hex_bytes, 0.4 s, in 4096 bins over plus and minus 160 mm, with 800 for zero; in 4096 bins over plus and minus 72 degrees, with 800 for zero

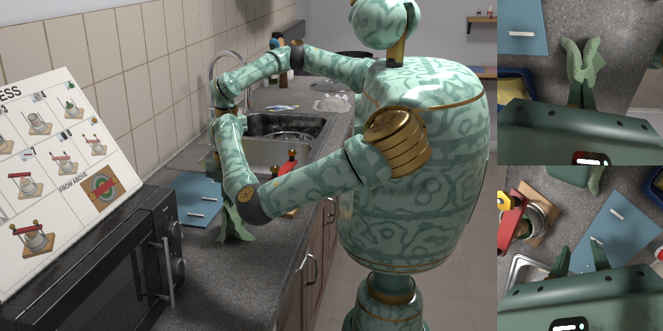R -79 540 1359, 0 100 0, -90 0 -45, 38. L -78 611 1185, -1 100 0, 88 1 -48, 2. Base. Camera 726, -1 39 92, 100 4 0

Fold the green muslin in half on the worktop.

800800800800800800A697CC8705BE7FB80073CFFF800800800
